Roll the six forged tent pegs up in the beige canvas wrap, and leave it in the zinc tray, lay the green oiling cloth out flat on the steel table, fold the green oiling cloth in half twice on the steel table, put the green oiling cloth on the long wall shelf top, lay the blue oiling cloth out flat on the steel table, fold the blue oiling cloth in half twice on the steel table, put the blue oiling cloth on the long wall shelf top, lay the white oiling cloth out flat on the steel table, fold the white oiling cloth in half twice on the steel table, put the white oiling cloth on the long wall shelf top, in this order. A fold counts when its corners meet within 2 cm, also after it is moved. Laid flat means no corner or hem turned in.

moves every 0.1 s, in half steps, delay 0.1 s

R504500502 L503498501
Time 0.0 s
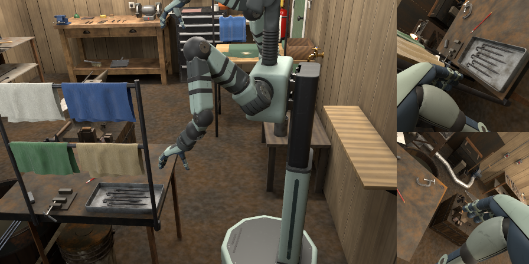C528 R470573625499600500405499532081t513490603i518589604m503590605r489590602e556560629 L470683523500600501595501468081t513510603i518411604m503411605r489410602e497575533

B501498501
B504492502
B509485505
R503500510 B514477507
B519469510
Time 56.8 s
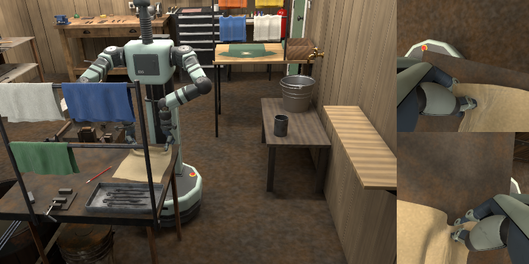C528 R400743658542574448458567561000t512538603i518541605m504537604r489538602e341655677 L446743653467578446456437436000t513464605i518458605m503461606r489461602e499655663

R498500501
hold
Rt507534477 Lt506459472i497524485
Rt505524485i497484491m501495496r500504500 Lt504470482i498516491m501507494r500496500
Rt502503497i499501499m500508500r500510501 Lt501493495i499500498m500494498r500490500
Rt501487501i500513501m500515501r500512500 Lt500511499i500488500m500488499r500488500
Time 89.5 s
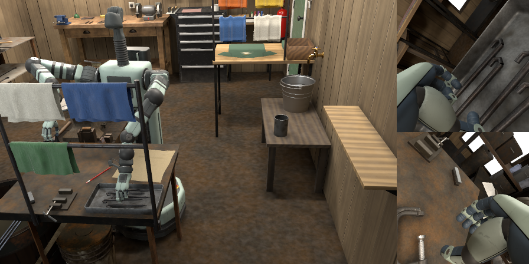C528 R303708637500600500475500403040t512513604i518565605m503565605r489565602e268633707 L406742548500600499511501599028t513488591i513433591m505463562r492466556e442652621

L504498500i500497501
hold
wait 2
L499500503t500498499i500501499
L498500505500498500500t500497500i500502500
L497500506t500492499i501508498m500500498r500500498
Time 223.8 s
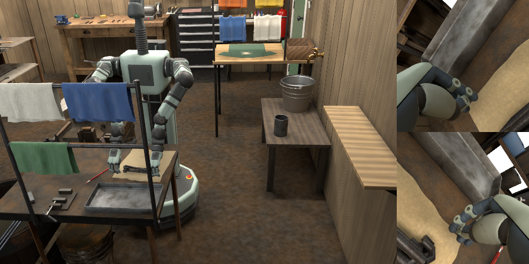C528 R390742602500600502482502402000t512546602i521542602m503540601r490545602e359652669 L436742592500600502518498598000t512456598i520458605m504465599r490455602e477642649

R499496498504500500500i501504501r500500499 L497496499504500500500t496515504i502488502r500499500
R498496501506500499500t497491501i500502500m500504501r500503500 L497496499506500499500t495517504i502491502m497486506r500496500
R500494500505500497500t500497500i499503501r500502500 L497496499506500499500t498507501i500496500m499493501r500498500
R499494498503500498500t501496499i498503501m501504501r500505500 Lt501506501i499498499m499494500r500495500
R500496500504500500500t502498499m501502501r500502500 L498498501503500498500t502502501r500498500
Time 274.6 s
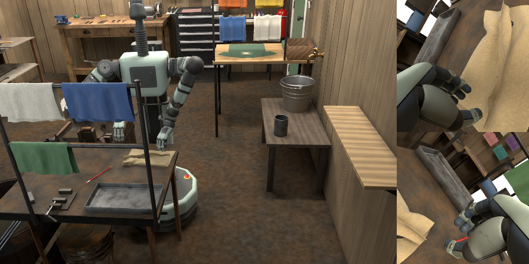C528 R388719643502595470505470405024t512521604i518557605m503557605r489558602e312693693 L441734644498600498546502589026t512480604i518441605m503441605r489441602e488625656

R521494500506508469500t501499500i500501500m500501500r500502500e496508518 L484494488502494499500t500504500i500496500m500496500r500496500
R531496501507508468500i500501500m500501500 L487494489502496499500t500501500i500499500m500499500r500499500
R537496500506508467500t500499500m500501500 L486496492500496500500t500504500i500496500m500497500r500496500
R537498500506508467500t500499500i500501500m500501500 L487498493500494500500t500501500i500499500m500499500r500499500
R530498499507508468500t500499500 L485498494t500504500i500497500m500497500r500497500
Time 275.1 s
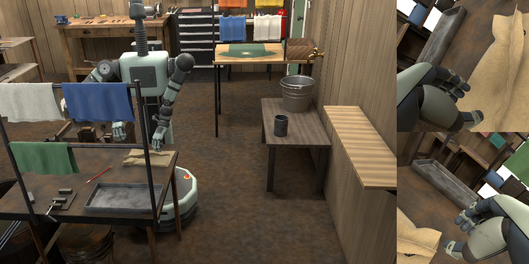C528 R394717642529592474490476403027t513520604i518559605m503559605r489560602e311695697 L436732640499600499540501591034t512483604i518437605m503437605r489436602e477622655

R524498502507508468500t500499500i500501500m500501500r500501500e490464466 L487498493502496499500t500501500i500499500m500499500r501500500
R521496504506506474500t500499500e481424430 L489498497502496499500t500504500i500497500m500497500r500497500
R510496501505506484500e483408425 L494498497t501504500i500497500m500497500r500496500
R501502502503506489500e489410440 L496500498500498500500
R505500504503506489500e496416445 L497498499
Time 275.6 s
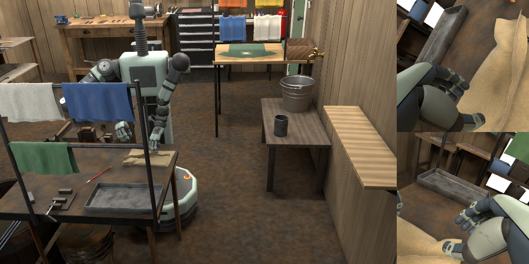C528 R399716642547585476480484403029t513519604i518560605m503560605r489561602e309682686 L433732639500600500537500593041t512487604i518434605m503434605r489433602e474621655

R508500507505504488500e506422446 L496498500500498500500t500501500
R496500500503506489500t500499500e513418454 L496498500i500499500m500499500
R487500493503512485500 L492500498502498499500t500501500r500499500
R492498493504514479500i500501500 L489498497502496499500i500499500
R496496493505516472500 L488498495502496499500t500502500i500498500m500498500r500498500
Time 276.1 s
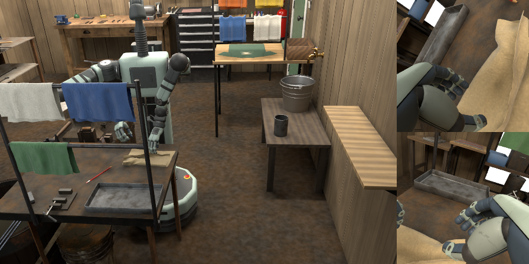C528 R399715641556579474470491405030t512518604i518560605m503560605r489561602e308663676 L431732638500600501536499593045t513489604i518432605m503432605r489431602e470621655

R500494491504516470500m500501500r500501500e514498488 L486500496502496499500t500501500i500499500m500499500r500499500e488504495
R501494490506516469500e516488484 L488500495502496499500t500502500i500498500m500498500r500498500e486502492
R501488486504514470500t500499500 L490498494500496500500t500501500i500499500r500499500
R497494486506516469500 L489504497503496501500t500503500i500498500m500498500r500498500
R498490485506516469500 L486500496502496499500t500501500i500499500r500499500
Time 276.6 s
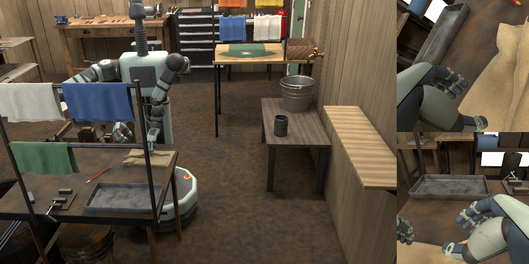C528 R399714638570565470458504409031t512518604i518561605m503561605r489562602e309663675 L428732636501600503532497595049t513491604i518430605m503430605r489429602e467621654

R498490485506516469500 L489498497502496499500t500503500i500498500m500498500r500498500
R499492487506516469500t500499500i500501500m500501500r500501500 L488498495500496500500t500501500i500499500r500499500
R499492487504518470500 L488500495502496499500t500502500i500497500m500498500r500498500
R496492484502518471500 L489502497502496499500t500501500i500499500r500499500
R487492482500518472500 L488500495503496501500t500502500i500498500m500498500r500498500
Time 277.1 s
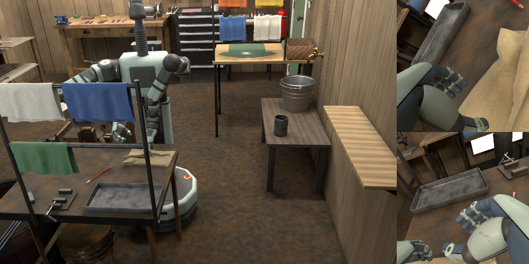C528 R399711633581545462448522417033t512517604i518562605m503562605r489563602e308665677 L424733635502600505529495596053t513493604i518428605m503428605r489427602e463622655

R479492480500520472500t500499500i500501500m500501500 L487502498503496501500r500499500
R469492478499520473500 L486502496500496500500t500503500i500498500m500498500r500498500
R463492475498520471500r500501500 L486504496500496500500t500501500r500499500
R456492475498520471500 L488504495502496499500t500502500i500498500m500498500r500498500
R451492475499520473500t500499500 L489504497502496499500
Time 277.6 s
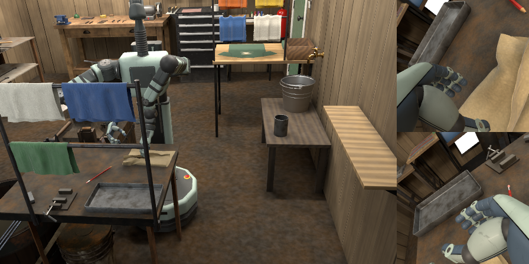C528 R392708627582523447442536427035t512516604i518563605m503563605r489563602e306669680 L421733633501600506525494597058t513496604i518425605m503425605r489425602e459623654

R450492477499520473500 L492504498502496499500t500502500i500498500m501498500r500498500
R449490478498520471500i500501500m500501500r500501500 L492502498
R449488483496520472500 L493502499501498502500t500502500i500498500m500498500r500498500
R451486486495518475500 L495502498501496502500m500499500
R449486487492516477500 L496502500m500499500
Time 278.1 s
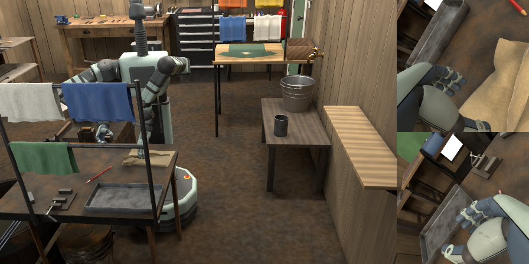C528 R376705619573499431441551437036t512515604i518564605m503564605r489564602e301668687 L417735632501600508522492597064t513498604i518423606m503422605r489422602e456625654

R446486489488516479500t501499500i500501500m500501500r500501500 L496502500t500501500m500499500r500499500
R442484491486516480500 L496502500t500501500
R440482492486516480500t500499500e490506524 L498502501t500501500i500499500
R438482492486516480500 L498502501
R434480494487516482500t500499500 L498502501500498500500t500501500m500499500r500499500
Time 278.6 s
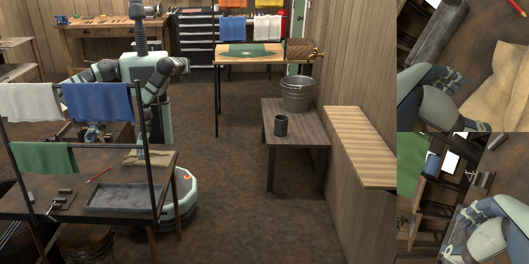C528 R362701616561480424443556440038t513514604i518565605m503565605r489565602e298668692 L416736632501600508521492597066t513500604i518422606m503422605r489421602e455626654

R433478495487516482500 L498502501
R432478497486516480500i500501500m500501500r500501500 L498502501t500501500i500499500
R436478500487516482500
R444480499489514485500
R459486500491510489500 L503500501
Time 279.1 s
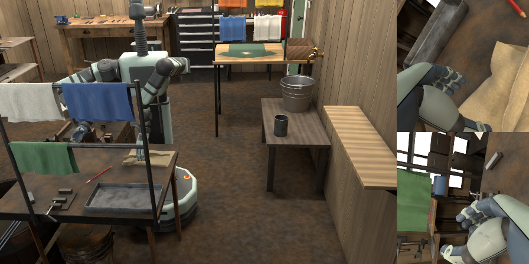C528 R343695615544461419444559441039t513514604i518565605m503566605r489566602e295667698 L415736632501600508520492598068t512501604i518421606m503421605r489421602e454627654

R476490502
R489496501498502497500 L501500502
hold
hold
hold
